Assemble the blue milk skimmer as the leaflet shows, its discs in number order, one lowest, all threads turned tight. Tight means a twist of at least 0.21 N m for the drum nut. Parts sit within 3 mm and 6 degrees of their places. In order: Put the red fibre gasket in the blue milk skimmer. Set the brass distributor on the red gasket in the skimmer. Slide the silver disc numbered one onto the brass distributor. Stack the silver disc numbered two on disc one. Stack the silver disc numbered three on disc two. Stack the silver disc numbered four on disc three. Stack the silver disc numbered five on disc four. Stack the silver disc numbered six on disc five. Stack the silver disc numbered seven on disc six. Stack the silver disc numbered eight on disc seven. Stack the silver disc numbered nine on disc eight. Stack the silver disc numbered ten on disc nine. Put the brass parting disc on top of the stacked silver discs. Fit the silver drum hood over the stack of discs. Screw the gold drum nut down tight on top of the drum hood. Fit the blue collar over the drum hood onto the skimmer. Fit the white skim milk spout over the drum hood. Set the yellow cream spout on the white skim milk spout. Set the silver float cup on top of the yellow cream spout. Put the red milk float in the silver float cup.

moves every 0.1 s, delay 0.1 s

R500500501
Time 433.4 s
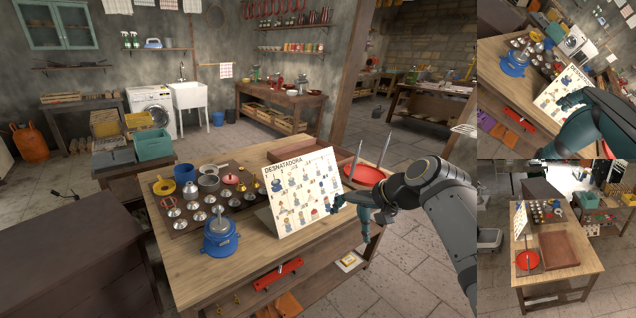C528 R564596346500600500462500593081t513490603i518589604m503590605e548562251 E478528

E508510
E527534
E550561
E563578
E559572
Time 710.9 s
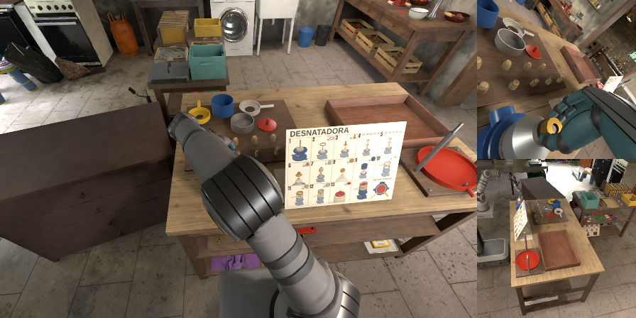C549 R484635370500600500583500556025t513521605i518556605m504559605e499562287 E494549

Rm500503500
Ri500504500
hold
R502500499
R503501497
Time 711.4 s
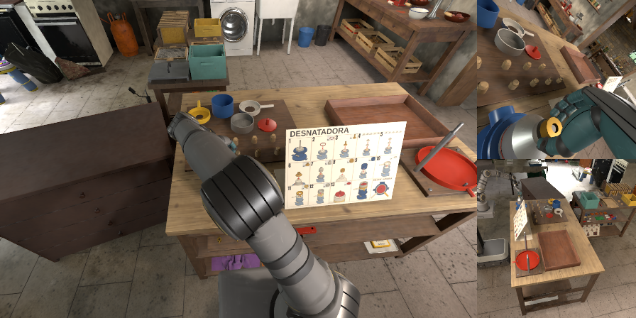C549 R484635370500600500583500556035t512515605i518563605m504563605e499562287 E494549

R503502497
hold
R502501499
hold
hold
hold
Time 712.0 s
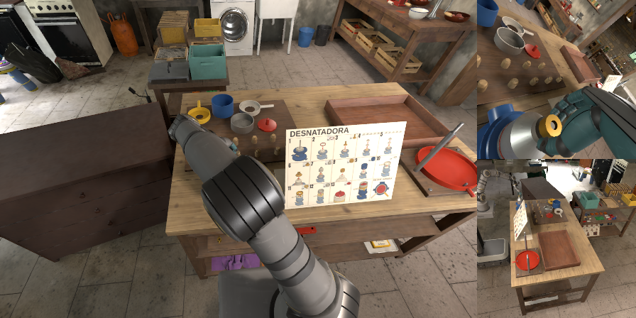C549 R485636369500600500583500556036t512515605i518563605m504563605e499561287 E494549

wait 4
R502500500
hold
hold
hold
R501499501500480500500
R501499501500460500500
R501499500500443500500
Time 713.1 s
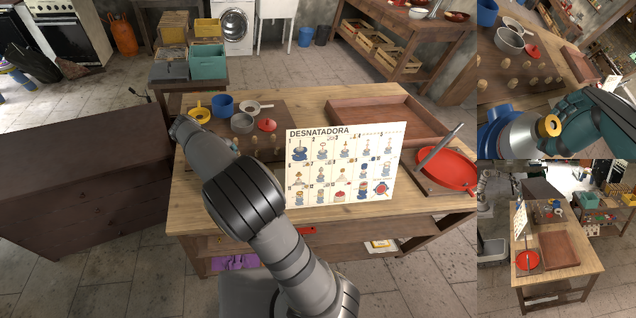C549 R485636369500600500581500559036t512515605i518563605m504563605e500560286 E494549

R501500499500437500500
R500500499500436500500
R501500499499437501500
R501499500500443501500
R502499501500450501500
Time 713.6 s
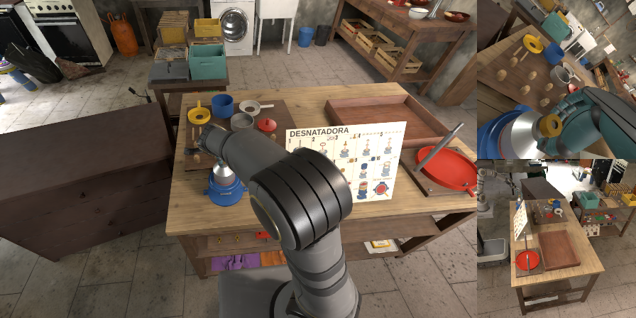C549 R485636368501600499510501599036t512515605i518563605m504563605e515551281 E494549

R502498502501455501500
R502499502501456501500
R501498502501456501500
R500498502500454502500
R499498501500448502500
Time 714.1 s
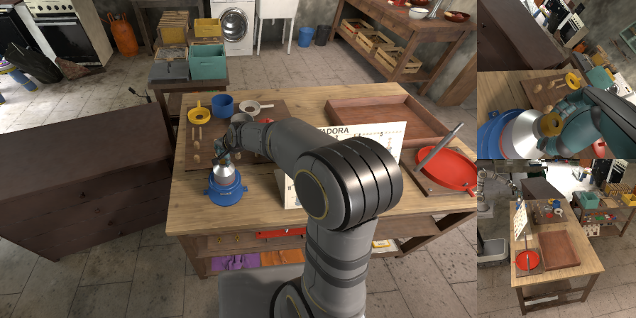C549 R485636368502600500446501584036t512515605i518563605m504563605e527550285 E494549

R499498501499441502500
R499498501499437502500
R500498501499435502500
R501498501499435502500
R501499501499435501500
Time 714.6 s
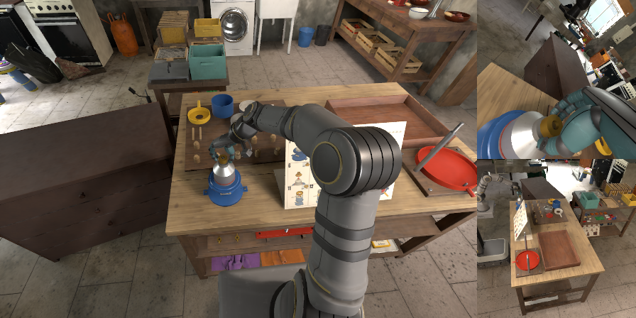C549 R485636368501600501402501520036t512515605i518563605m504563605e536557299 E494549

R501499501499435501500
R501500501499438500500
R502501500499456500500t500501500
R502501500499476500500
hold
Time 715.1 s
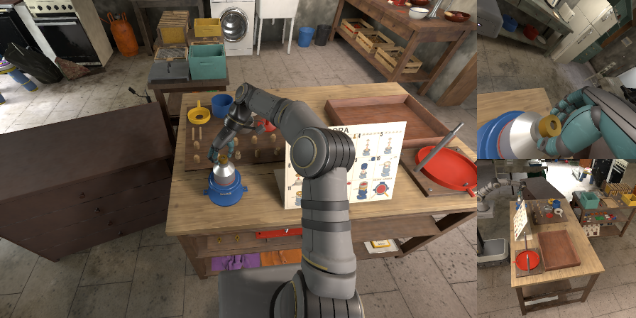C549 R485636369500600501421500438036t512515605i518563605m504563605e534573316 E494549

hold
hold
hold
Rt500506500i500496500m500495501
Rm500491500
Ri500495500m500495500
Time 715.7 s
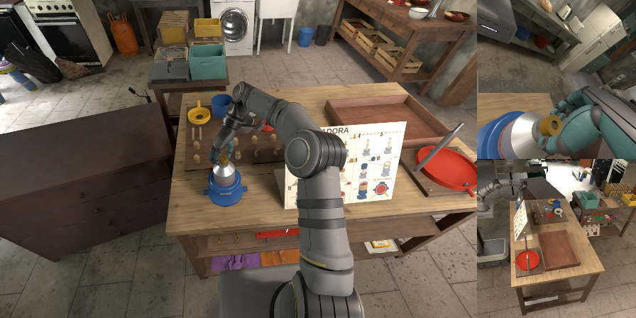C549 R485636369500600500426500433030t513518605i518561605m504561605e533575318 E494549

Ri500496500m500495500
Rt500500499i500496500m499500500
Rt500505499i500498500m500499500
Rt501513497i499494498m500496498
Rt502520495i499490497m500494498
R500499500500510500500t502521493i499488496m500493497
R500499500500530500500i499487496m500492497
R500499500500548500500t501517495i500489497m501493498
